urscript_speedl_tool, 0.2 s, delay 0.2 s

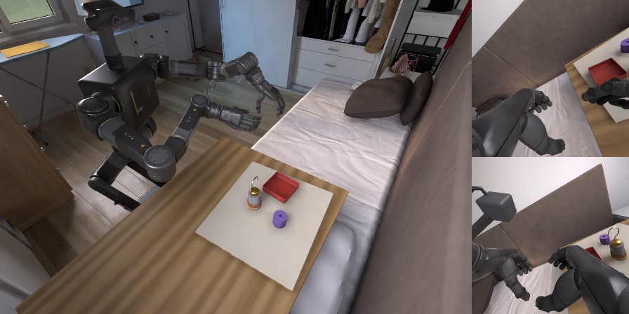R 45 553 849, 78 41 47, 54 -6 -84, 70, tips 15 4 125, 21 89 126, 4 90 125, -12 90 122, -28 92 108. L 118 568 894, 0 100 0, -92 0 40, 70, tips 15 -4 124, 21 -89 125, 4 -90 125, -12 -90 122, -27 -92 108. Base. Camera 779, -3 68 73, 100 4 0

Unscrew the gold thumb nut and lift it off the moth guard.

speedl(in_tool([0.000, 0.000, 0.000, 0.00, 0.00, 0.00]), a=5) # right
rq_move(68) # right
set_thumb([0.000, 0.000, 0.000]) # right
set_index([0.000, 0.000, 0.000]) # right
set_middle([0.000, 0.000, 0.000]) # right
set_ring([0.000, 0.000, 0.000]) # right
set_little([0.000, 0.000, 0.000]) # right
speedl(in_tool([0.000, 0.000, 0.000, 0.00, 0.00, 0.00]), a=5) # left
rq_move(70) # left
set_thumb([0.000, 0.000, 0.000]) # left
set_index([0.000, 0.000, 0.000]) # left
set_middle([0.000, 0.000, 0.000]) # left
set_ring([0.000, 0.000, 0.000]) # left
set_little([0.000, 0.000, 0.000]) # left
set_base([0.020, 0.010, -0.24])
